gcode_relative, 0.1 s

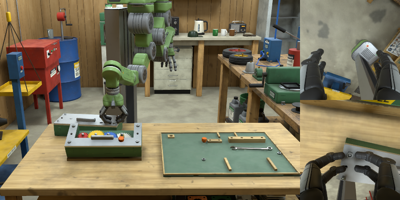R 57 -541 930, -5 11 -99, -91 -41 0, 21, tips 18 -18 131, 18 18 131, -18 18 130, -18 -18 130. L 69 467 978, 0 0 -100, 66 -76 0, 126, tips 18 74 147, 18 -74 147, -18 -74 147, -18 74 147. Base. Camera 633 -1850 1498, -28 91 -31, 96 29 0

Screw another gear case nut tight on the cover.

T1 G91 G1 X-3.0 Y-2.3 Z0.4 A0.0 B0.0 C11.5 S20.9
